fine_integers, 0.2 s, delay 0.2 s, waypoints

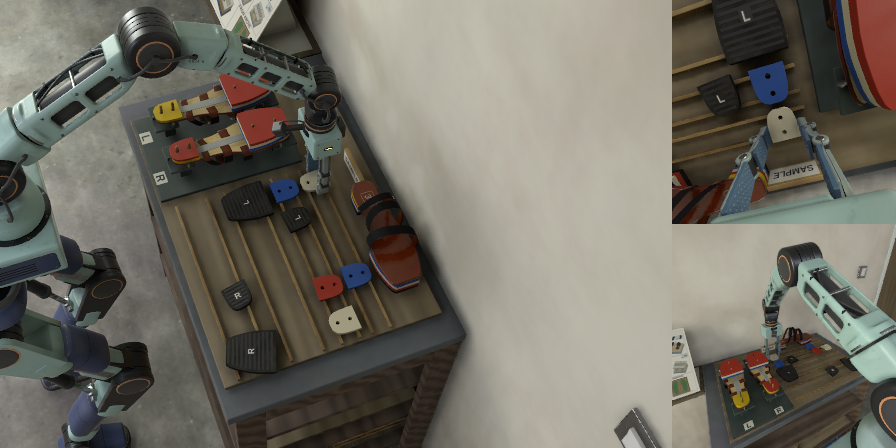R 641 -24 42, 0 0 -100, 1 100 0, 48. Base. Camera 191 -1049 1612, 24 48 -84, 93 -37 5
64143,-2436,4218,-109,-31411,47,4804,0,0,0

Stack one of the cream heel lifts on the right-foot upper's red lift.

62522,-1594,9096,-30,-31460,59,4487,25,-69,5
